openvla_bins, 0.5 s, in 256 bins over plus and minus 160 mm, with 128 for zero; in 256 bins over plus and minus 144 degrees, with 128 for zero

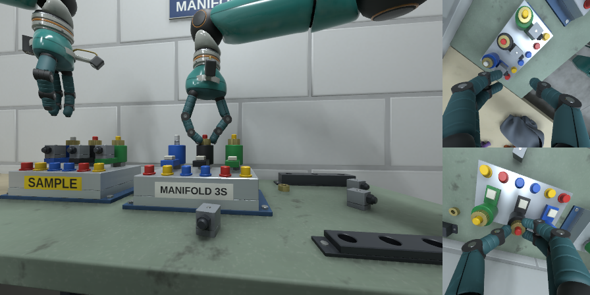R -33 -23 326, -1 100 0, -97 -1 -24, 16, tips 0 -16 145, 12 17 146, -12 17 146. L -357 -89 318, 0 100 1, 55 1 -83, 45, tips 0 31 145, 12 -31 147, -12 -31 146. Base. Head 6 0. Camera 106, 0 -100 0

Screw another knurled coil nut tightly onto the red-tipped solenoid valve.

127 127 127 128 182 128 1 128 132 126 128 125 127 128 126 127 128 128 128 128 128 128 92 128 128 128 128 128 128 128 128 128 128 128 128 128 128
